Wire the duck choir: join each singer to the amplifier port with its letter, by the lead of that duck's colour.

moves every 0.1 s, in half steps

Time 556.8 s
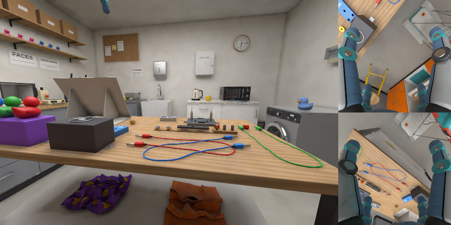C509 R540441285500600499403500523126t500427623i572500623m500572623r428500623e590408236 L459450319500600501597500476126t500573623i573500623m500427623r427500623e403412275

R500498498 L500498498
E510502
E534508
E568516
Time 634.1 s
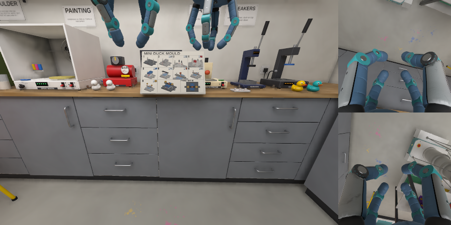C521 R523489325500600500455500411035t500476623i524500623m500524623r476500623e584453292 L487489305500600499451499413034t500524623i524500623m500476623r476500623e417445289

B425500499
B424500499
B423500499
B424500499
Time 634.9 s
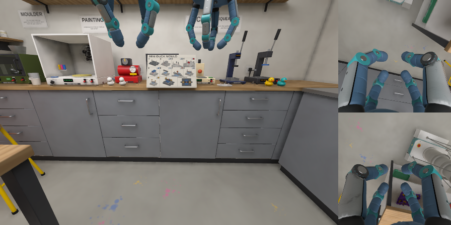C520 R523485330500600500455500410035t500476623i524500623m500524623r476500623e584449297 L487485310500600500451500413034t500524623i524500623m500476623r476500623e417441294

B429500499
B430500499
B431501499
B433501499
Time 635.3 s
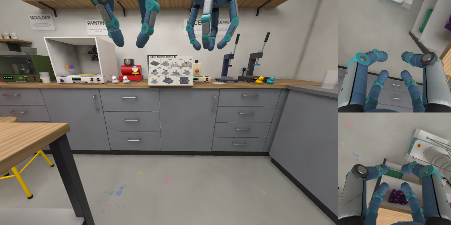C520 R522488326500600500456500410035t500476623i524500623m500524623r476500623e582452293 L485488305500600500452500412034t500524623i524500623m500476623r476500623e416444289

B436500500
B439500501
B441500501
B444500501
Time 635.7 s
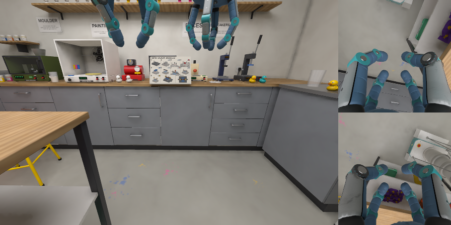C520 R520489325500600500456500410035t500476623i524500623m500524623r476500623e580453292 L483489304500600500452500412034t500524623i524500623m500476623r476500623e414445288

B447500500
B450500500
B454500500
B457500500
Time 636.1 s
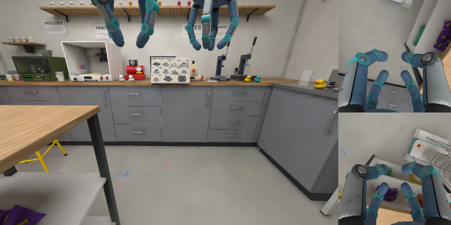C520 R523488328500600500456500410035t500476623i524500623m500524623r476500623e584453294 L486488308500600500452500413034t500524623i524500623m500476623r476500623e417445291

B461500500
B465500500
B468500500
B472500500
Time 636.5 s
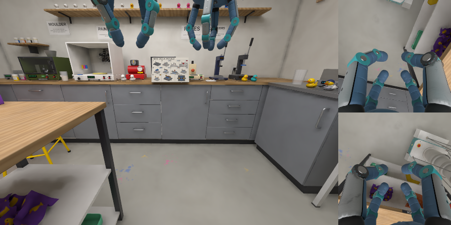C520 R520488329500600500456500410035t500476623i524500623m500524623r476500623e580452294 L483488309500600500452500412034t500524623i524500623m500476623r476500623e414444291

B477500500
B482500500
B486500500
B489500500
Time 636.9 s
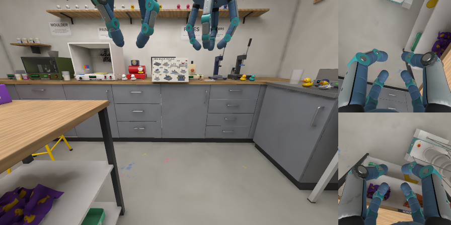C520 R521484334500600500456500410035t500476623i524500623m500524623r476500623e582448298 L484484313500600500452500412034t500524623i524500623m500476623r476500623e415440294

B494500500
B496500500
B492500500
B482500500
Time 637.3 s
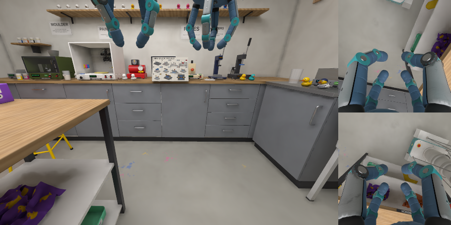C521 R525493331500600500456500410035t500476623i524500623m500524623r476500623e586457294 L489493310500600499452499412034t500524623i524500623m500476623r476500623e419449290

B470500500
B460500500
B452500500
B444500500
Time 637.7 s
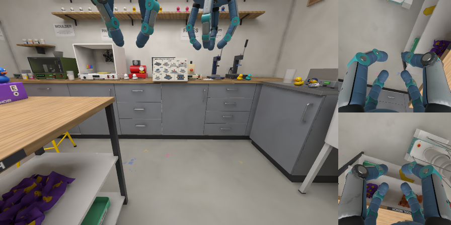C519 R522488327500600500455500411035t500476623i524500623m500524623r476500623e583452293 L486488307500600499451499413034t500524623i524500623m500476623r476500623e416444291

B438500500
B435500500
B434500500
B434500500
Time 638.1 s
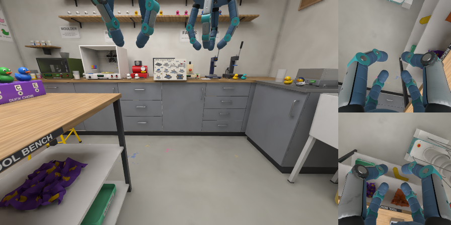C520 R523487327500600500455500410035t500476623i524500623m500524623r476500623e583451293 L486487306500600500451500413034t500524623i524500623m500476623r476500623e416443291

B436500500
B441500500
B448500500
B457500500
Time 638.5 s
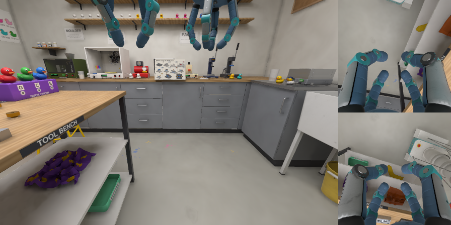C519 R522487329500600500456500410035t500476623i524500623m500524623r476500623e583451295 L486487308500600500452500412034t500524623i524500623m500476623r476500623e417443291

B466500500
B477500500
B489500500
B495500498
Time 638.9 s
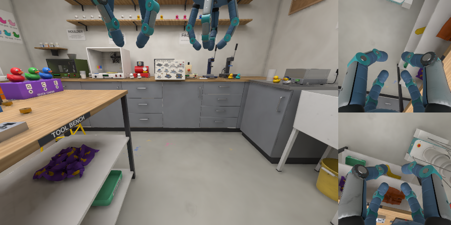C519 R521488330500600500455500411035t500476623i524500623m500524623r476500623e582452294 L484488310500600500451500413034t500524623i524500623m500476623r476500623e415444291

B495500493
B492500486
B488500479
B484499472
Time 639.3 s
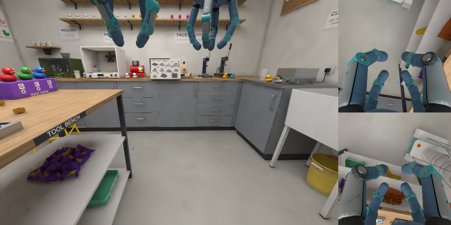C520 R522490329500600500456500410035t500476623i524500623m500524623r476500623e582454294 L485490309500600500452500412034t500524623i524500623m500476623r476500623e415446289

B480499465
R502498498 L502498498 B475498457
L502496496 B471498449
B468497439
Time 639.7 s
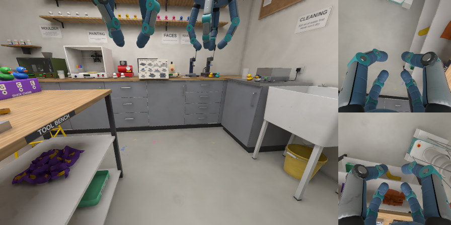C520 R524488328500600500453500412035t500476623i524500623m500524623r476500623e582452293 L486488308500600500449500414034t500524623i524500623m500476623r476500623e415444291

R502496496 B465497429
L502498500 B461497417
R502496498500502500500 B458496410
B456495406
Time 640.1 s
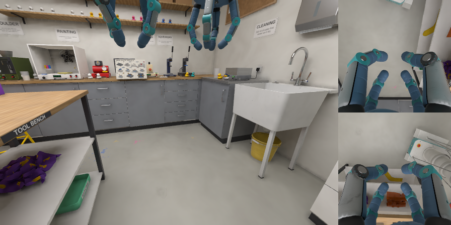C520 R524488329500600500453500412035t500476623i524500623m500524623r476500623e582452296 L487488310500600500450500414034t500524623i524500623m500476623r476500623e415444292

R500498498 B454494402
B452493398
B451492395
L500498498 B450490393
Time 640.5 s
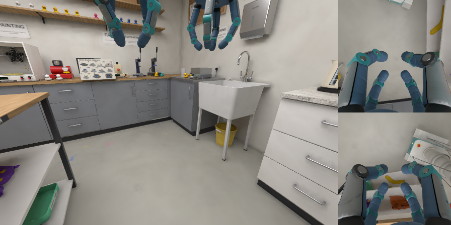C520 R526487327500600500453500412035t500476623i524500623m500524623r476500623e583451294 L489487307500600500449500414034t500524623i524500623m500476623r476500623e417443290

B449489391
R500498500 B448488389
L500498500 B447486388
B447485388
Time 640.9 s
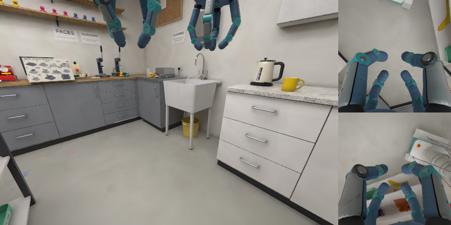C520 R526490333500600500454500411035t500476623i524500623m500524623r476500623e584454301 L489490313500600500451500413034t500524623i524500623m500476623r476500623e417446295

L500498500 B446483388
B446482387
B447480390
R500498500 B447478391
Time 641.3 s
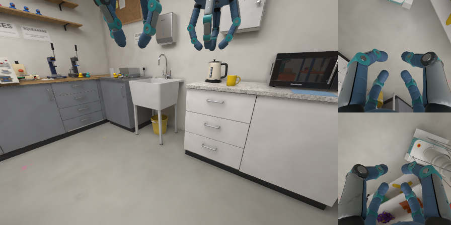C521 R526488330500600500452500412035t500476623i524500623m500524623r476500623e583452296 L489488311500600500448500414034t500524623i524500623m500476623r476500623e417444294

B448476393
B450475396
B451473399
B453471401
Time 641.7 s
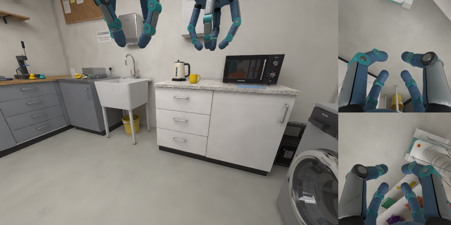C520 R529489332500600500452500412035t500476623i524500623m500524623r476500623e586453298 L491489313500600500449500414034t500524623i524500623m500476623r476500623e419445296

B455469405
B457467410
B460466414
B463464419
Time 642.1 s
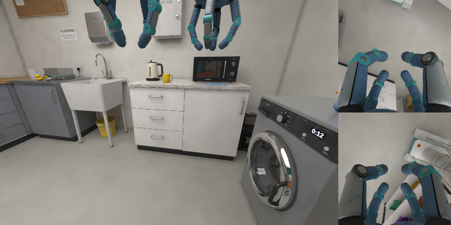C520 R524485330500600500452500412035t500476623i524500623m500524623r476500623e582450295 L487486311500600500449500414034t500524623i524500623m500476623r476500623e415442294

R498498502 B466462424
B469461430
B473459436
L498498500 B477458442
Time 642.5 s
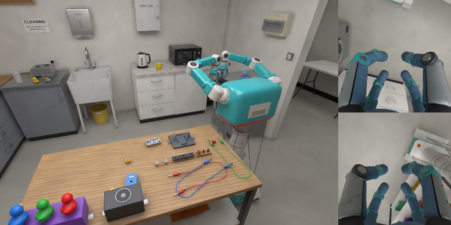C531 R636659683500600500488500401035t500476623i524500623m500524623r476500623e704624671 L608659652500600500484500401034t500524623i524500623m500476623r476500623e548616610

B480457448
R498498499 B484456455
B489455461
B492454467
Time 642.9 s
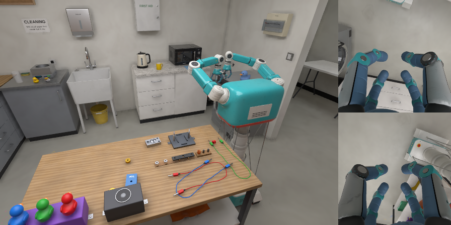C531 R643659680500600500482500402035t500476623i524500623m500524623r476500623e711624663 L614659650500600500478500402034t500524623i524500623m500476623r476500623e552616612

B487454477
B474453486
L499494489 B460455486
B450456486
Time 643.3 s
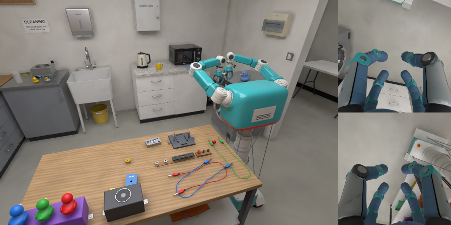C531 R644659667500600500484500401035t500476623i524500623m500524623r476500623e713624654 L615660637500600499481499402034t500524623i524500623m500476623r476500623e554615600

B445458488
R499500502 B445459490
B450460490
R499498497500498500500 B460461487
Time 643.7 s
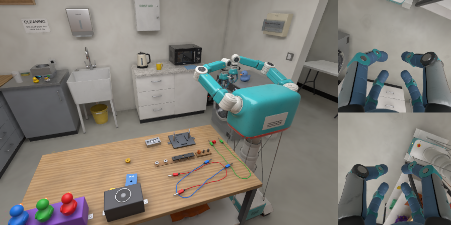C531 R648659645500600500488500401035t500476623i524500623m500524623r476500623e717624633 L620659614500600500484500401034t500524623i524500623m500476623r476500623e561616575

R500498500 B474462484
B487462484
B488462492
B480462509
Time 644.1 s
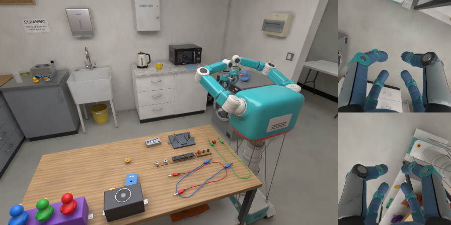C531 R646660640500600499492499400035t500476623i524500623m500524623r476500623e717624627 L619660608500600499487499401034t500524623i524500623m500476623r476500623e562616565

R501492487 L501492487 B469463522
B460466530
B456469535
B457471537
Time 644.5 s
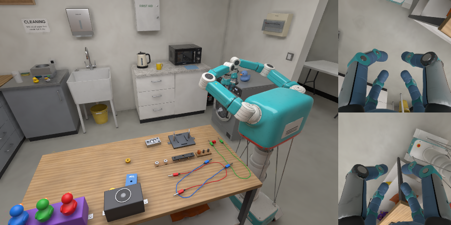C531 R637659618500600500508500400035t500476623i524500623m500524623r476500623e708624619 L616659582500600500503500400034t500524623i524500623m500476623r476500623e565615534

R496502502 L496502502 B462473533
B470476520
R501498503 L502498501 B481479501
R500500507
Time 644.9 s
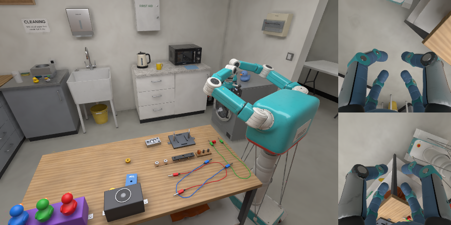C531 R633659606500600500516500401035t500476623i524500623m500524623r476500623e702624612 L615659568500600500511500401034t500524623i524500623m500476623r476500623e569616512

L500500507
hold
hold
hold
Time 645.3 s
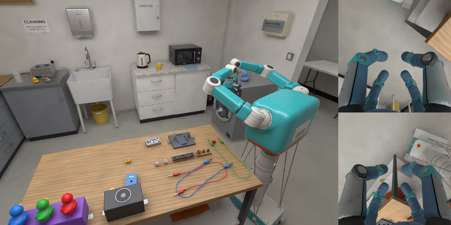C531 R635659607500600500514500401035t500476623i524500623m500524623r476500623e706624612 L616659570500600500509500400034t500524623i524500623m500476623r476500623e570616515

hold
hold
hold
hold
